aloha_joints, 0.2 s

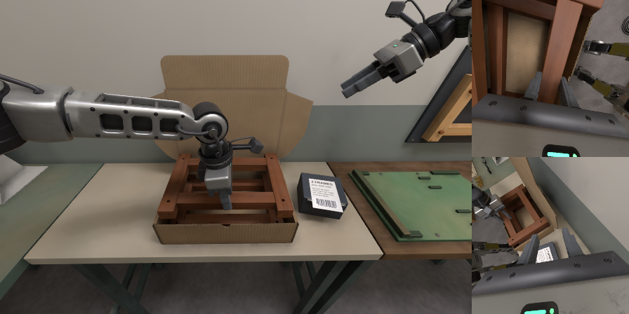R joints 94 45 -64 54 -67 90 -54, 591 -273 1205, 26 66 -71, 93 -36 0, 46. L joints 99 21 -105 96 -80 70 -17, 433 21 987, 0 -14 -99, -100 -1 0, 34. Torso joints 461. Base. Head 0 37. Camera 127 0 1347, 80 0 -61, 0 -100 0
[1.730, 0.373, -1.837, 1.682, -1.404, 1.219, -0.295, 0.31, 1.639, 0.785, -1.120, 0.944, -1.164, 1.566, -0.937, 0.42, 0.461, 0.000, 0.000, 0.000, 0.000, 0.650]

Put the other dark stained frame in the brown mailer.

[1.692, 0.366, -1.862, 1.676, -1.455, 1.178, -0.286, 0.21, 1.639, 0.786, -1.119, 0.946, -1.164, 1.566, -0.937, 0.42, 0.461, 0.000, 0.000, 0.000, -0.001, 0.650]
